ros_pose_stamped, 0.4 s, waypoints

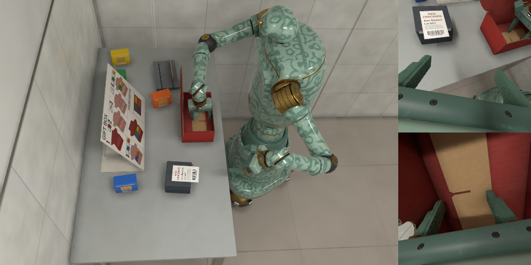R 405 93 874, -11 0 -99, 99 0 -11, 72. L 284 431 1035, 66 -39 -65, -51 -86 1, 110. Base. Camera 563 1187 2352, -8 -56 -83, -100 6 5
right_pose: {position: {x: 0.4055, y: 0.0926, z: 0.8742}, orientation: {x: -0.706, y: -0.706, z: 0.041, w: 0.039}}
right_gripper: {position: 0.0720}
left_pose: {position: {x: 0.2839, y: 0.4311, z: 1.0351}, orientation: {x: 0.876, y: -0.236, z: 0.405, w: 0.114}}
left_gripper: {position: 0.1100}
base: {forward: 0.0000, left: 0.0000, turn_left: 0.000}

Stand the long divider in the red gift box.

right_pose: {position: {x: 0.4140, y: 0.0765, z: 0.8728}, orientation: {x: -0.707, y: -0.707, z: 0.008, w: 0.006}}
right_gripper: {position: 0.0790}
left_pose: {position: {x: 0.2838, y: 0.4307, z: 1.0354}, orientation: {x: 0.876, y: -0.236, z: 0.405, w: 0.113}}
